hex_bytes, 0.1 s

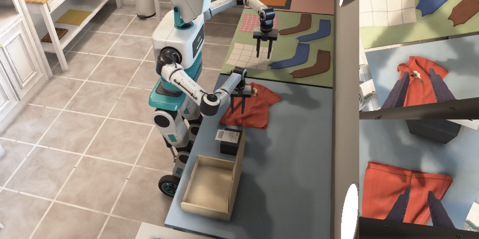R 226 1382 1482, 1 100 0, -99 1 16, 44. L 399 1219 1765, 0 100 0, 95 0 -30, 49. Base. Camera 1452, -5 69 72, 100 7 0

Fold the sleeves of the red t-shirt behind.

78C83C7D78078047DCA818008008008008008009D1800800800
